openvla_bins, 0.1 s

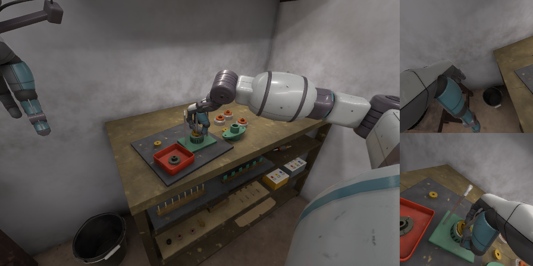R -10 -6 738, -2 84 54, -59 -45 67, 4, tips 25 39 132, 29 69 135, 9 56 78. L -361 -34 368, 0 85 53, 79 33 -52, 119, tips 22 14 152, 30 -130 154, 6 -130 154. Camera 449, 0 -85 -53

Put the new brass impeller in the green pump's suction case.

128 128 128 128 128 128 0 127 122 131 127 133 132 128 128 128 128 128 128 128 128 128 255 128 128 128 128 128 128 128 128 128
